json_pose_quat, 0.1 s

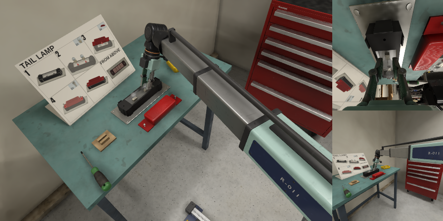R 859 -182 65, 1 41 -91, -100 4 1, 23. Base. Camera 298 238 733, 46 -43 -78, -74 -67 -7
{"arm": {"position": [0.859, -0.182, 0.065], "rotation": [0.150, -0.676, 0.706, 0.150], "gripper": 0.023}, "base": [0.000, 0.000, 0.000]}

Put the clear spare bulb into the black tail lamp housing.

{"arm": {"position": [0.859, -0.182, 0.066], "rotation": [0.148, -0.676, 0.706, 0.151], "gripper": 0.013}}
